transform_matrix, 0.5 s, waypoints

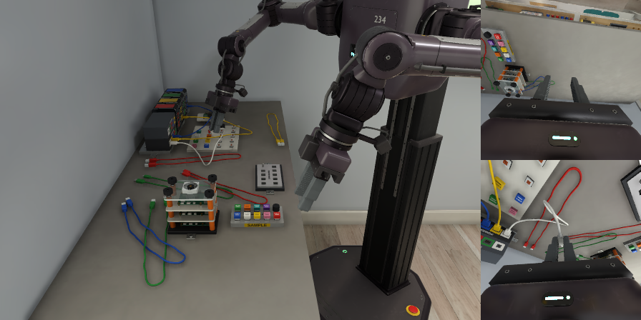R 454 -350 128, 38 8 -92, -32 95 -5, 10. L 555 293 249, 34 -17 -93, 47 88 1, 40. Base. Camera 922 760 640, -40 -79 -47, -88 47 -3
right matrix: -0.869 -0.316 0.380 0.454 -0.310 0.947 0.079 -0.350 -0.385 -0.049 -0.922 0.128; gripper: 0.010
left matrix: -0.816 0.471 0.336 0.555 0.438 0.882 -0.173 0.293 -0.377 0.006 -0.926 0.249; gripper: 0.040
base: 0.000 0.000 0.000

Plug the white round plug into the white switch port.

right matrix: -0.860 0.365 0.357 0.492 0.327 0.931 -0.163 -0.453 -0.392 -0.023 -0.920 0.114; gripper: 0.000
left matrix: -0.816 0.471 0.335 0.556 0.438 0.882 -0.173 0.294 -0.377 0.006 -0.926 0.248
